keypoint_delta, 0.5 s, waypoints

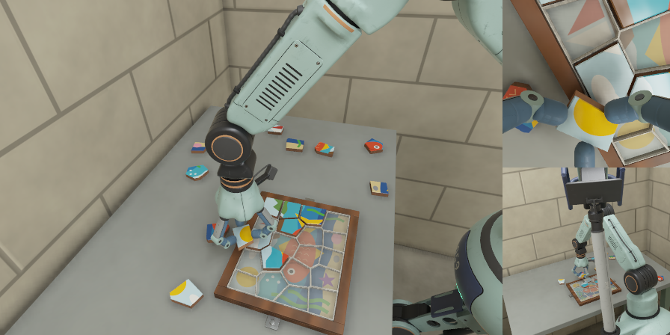R -46 532 422, 0 100 0, 26 0 -97, 36, tips 0 -25 132, 23 12 133, -24 12 133. Base. Camera 580, -3 64 77, 100 5 0

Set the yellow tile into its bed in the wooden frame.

R499504430478501468519501531t500503498i492497496m508496496 B500500500
